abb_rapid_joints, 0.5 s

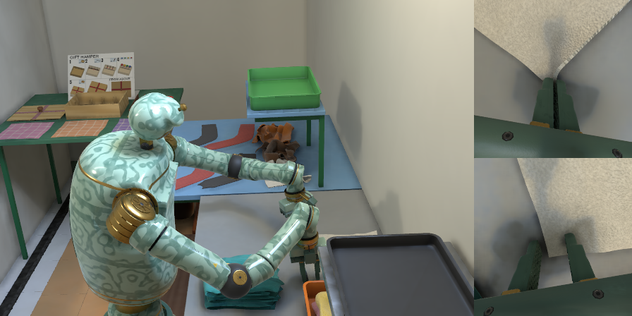R joints 64 11 -50 80 90 -131 2, 572 -79 14, 9 2 -100, 99 6 9, 30. L joints 69 29 -58 93 99 -124 27, 563 165 37, 13 0 -99, -92 -38 -12, 2. Torso joints 246. Base. Camera 424 -1491 1027, -4 92 -40, 100 2 -5
T_ROB_R: MoveAbsJ [64.3,10.7,-49.9,80.2,90.4,-131.4,1.8], vmax, fine, tool0;
T_ROB_R: g_MoveTo 29.7;
T_ROB_L: MoveAbsJ [69.1,29.0,-57.6,93.1,98.9,-124.4,26.6], vmax, fine, tool0;
T_ROB_L: g_MoveTo 2.5;
Set_torso [246.3];
Set_base [0.0,0.0,0.0];

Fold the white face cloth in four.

T_ROB_R: MoveAbsJ [64.6,10.1,-49.7,78.5,89.1,-130.2,0.1], vmax, fine, tool0;
T_ROB_R: g_MoveTo 12.4;
T_ROB_L: MoveAbsJ [69.1,29.0,-57.6,93.0,98.9,-124.4,26.5], vmax, fine, tool0;
T_ROB_L: g_MoveTo 0.0;
Set_base [0.1,0.1,0.0];
